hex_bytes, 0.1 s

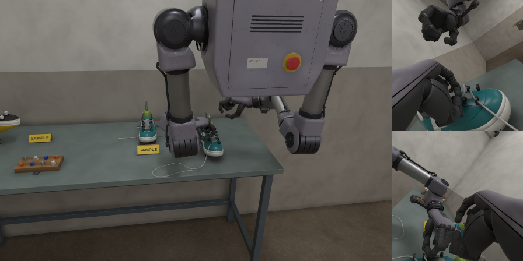R 132 485 1175, -63 77 6, -76 -64 11, 6, tips 15 32 108, 22 61 109, 5 43 74, -11 40 66, -27 38 59. L 81 603 1185, 51 83 22, -73 56 -40, 0, tips 15 -40 109, 21 -50 110, 5 -44 67, -12 -41 60, -27 -39 54. Base. Camera 1496, 1 43 90, 100 -3 0

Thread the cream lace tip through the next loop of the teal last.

800800800800800800F098008008008008008008008008008008008008008008007FC7FC800800800800FFF800800800800800800800800800800800800800800800800800800
